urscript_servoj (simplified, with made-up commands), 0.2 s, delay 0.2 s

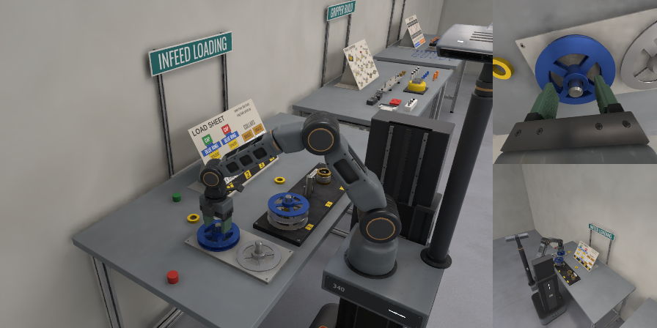R joints 66 29 94 0 58 -66, 257 -443 67, 0 1 -100, 1 100 1, 61. Torso joints 448. Base. Camera 1013 201 824, -72 -50 -48, -57 82 -1
servoj([1.1538, 0.5087, 1.6352, 0.0054, 1.0056, -1.1507])
rq_move(90)
set_torso([0.448])
set_base([0.000, 0.000, 0.0000])

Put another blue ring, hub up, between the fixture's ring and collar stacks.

servoj([1.1545, 0.5343, 1.6536, 0.0056, 0.9615, -1.1517])
set_base([0.000, 0.000, 0.0002])
